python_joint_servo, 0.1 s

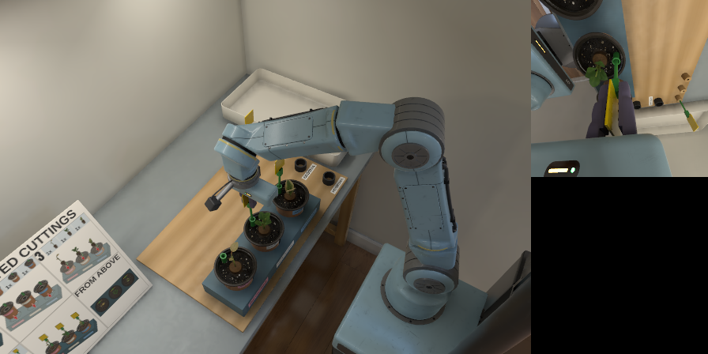R joints -15 14 3 102 -24 76 87, 485 129 1011, 1 -3 -100, 100 1 1, 11. Torso joints 412. Base. Camera 114 556 1797, 37 -50 -78, -83 -55 -4
arm.servo_j([-0.265, 0.244, 0.053, 1.774, -0.424, 1.325, 1.526])
arm.gripper.move(0.011)
torso.move(0.412)
base.move(0.000, 0.000, 0.000)

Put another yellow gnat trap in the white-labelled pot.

arm.servo_j([-0.265, 0.253, 0.052, 1.795, -0.412, 1.284, 1.540])
arm.gripper.move(0.000)
